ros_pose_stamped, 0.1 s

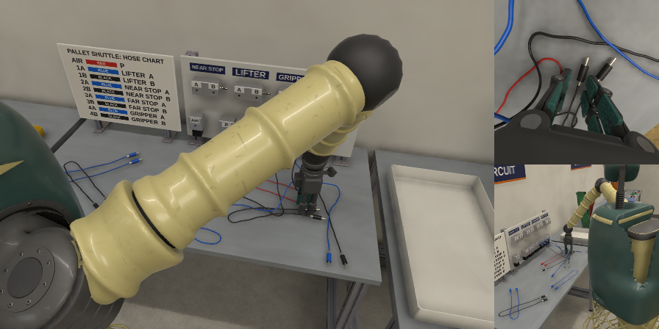R 782 -254 808, 1 0 -100, -78 -62 0, 28. Base. Camera 3 -553 1665, 63 43 -65, 59 -81 3
pose: {position: {x: 0.7824, y: -0.2542, z: 0.8082}, orientation: {x: -0.900, y: 0.436, z: -0.002, w: 0.001}}
gripper: {position: 0.0279}
base: {forward: 0.0000, left: 0.0000, turn_left: 0.000}

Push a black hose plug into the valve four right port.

pose: {position: {x: 0.7827, y: -0.2535, z: 0.8018}, orientation: {x: -0.900, y: 0.436, z: -0.001, w: 0.002}}
base: {forward: -0.0001, left: 0.0000, turn_left: 0.000}
